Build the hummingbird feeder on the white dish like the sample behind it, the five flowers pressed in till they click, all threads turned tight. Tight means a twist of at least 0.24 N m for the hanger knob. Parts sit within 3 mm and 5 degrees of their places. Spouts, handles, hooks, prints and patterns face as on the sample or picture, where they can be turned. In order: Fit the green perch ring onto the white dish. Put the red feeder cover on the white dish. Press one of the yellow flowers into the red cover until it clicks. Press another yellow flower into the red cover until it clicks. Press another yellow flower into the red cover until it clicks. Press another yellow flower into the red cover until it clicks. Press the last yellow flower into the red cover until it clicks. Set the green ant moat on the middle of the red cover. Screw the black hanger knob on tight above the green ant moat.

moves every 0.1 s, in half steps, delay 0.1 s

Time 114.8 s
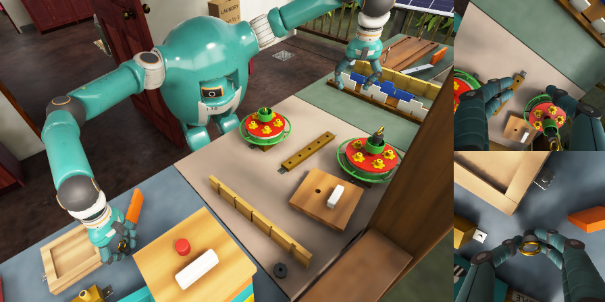C545 R419656324501600497526502596017t500482645i512516647m488515646e384597392 L588618429499600502595501468053t500536645i512465647m488465647e597570501

R522414522500482502500
R534412536500478502500
R549424550500476502500
R560440561500476500500e497472508
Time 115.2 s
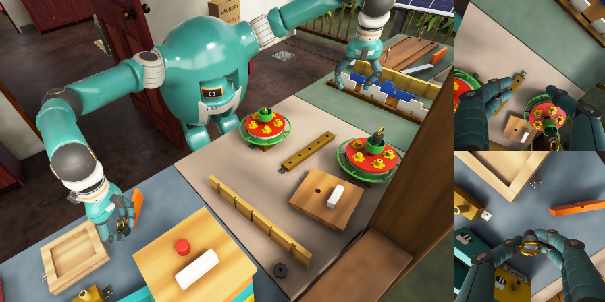C545 R426638331501600497511503599017t500482645i512516647m488515646e383591393 L588618429499600502595501468053t500536645i512465647m488465647e597570501

R569460570502478500500e499478506
R572474574502480500500t500512496i500489496e504484502
R576482575502482500500t500513495i500488496m500491497 L500500498
R576484577500482500500t500514494i500487495m500490496
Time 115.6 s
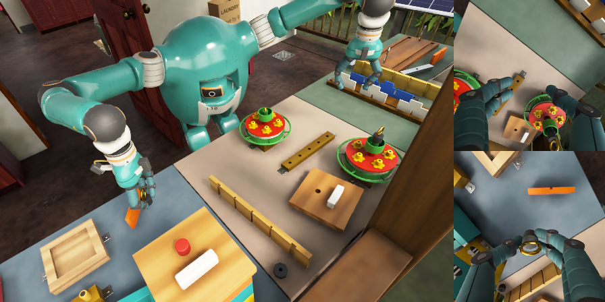C545 R441631347501600497496503600017t500482645i512516647m488515646e384588394 L588618429499600503595501468053t500536645i512465647m488465647e597570501

R578484577500480500500
R576486577502480500500
R576486575502482500500
R574484574502482500500e542488484
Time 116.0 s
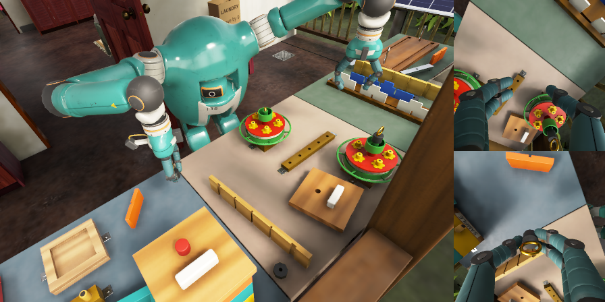C545 R458628364501600497482503598016t500482645i512516647m488515646e390587391 L588618429499600502595501468053t500536645i512465647m488465647e597570501

R576484575500482500500t500511496i500488496m500492497e548484485
R578484577500482500500t500509497i500490496m500494498e556484484
R578486577502480500500
R576484575502480500500
